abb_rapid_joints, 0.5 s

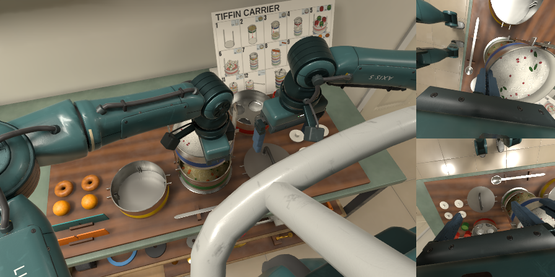R joints 99 46 -84 117 -78 98 -107, 385 -160 253, 0 0 -100, 0 100 0, 110. L joints 115 11 -111 96 113 -72 -18, 418 -7 207, 1 -1 -100, 100 -9 1, 3. Torso joints 451. Base. Camera 129 99 748, 52 -18 -83, -35 -94 -2
T_ROB_R: MoveAbsJ [99.2,45.8,-84.1,117.2,-78.5,98.1,-107.4], vmax, fine, tool0;
T_ROB_R: g_MoveTo 110.0;
T_ROB_L: MoveAbsJ [114.7,11.3,-111.4,96.4,112.9,-72.0,-18.2], vmax, fine, tool0;
T_ROB_L: g_MoveTo 3.3;
Set_torso [451.3];
Set_base [0.0,0.0,0.0];

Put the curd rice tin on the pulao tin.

T_ROB_R: MoveAbsJ [99.2,45.8,-84.0,117.4,-78.5,98.1,-107.2], vmax, fine, tool0;
T_ROB_L: MoveAbsJ [108.8,9.8,-116.3,97.8,105.6,-65.0,-14.6], vmax, fine, tool0;
T_ROB_L: g_MoveTo 0.2;
Set_base [-0.2,-0.2,0.0];
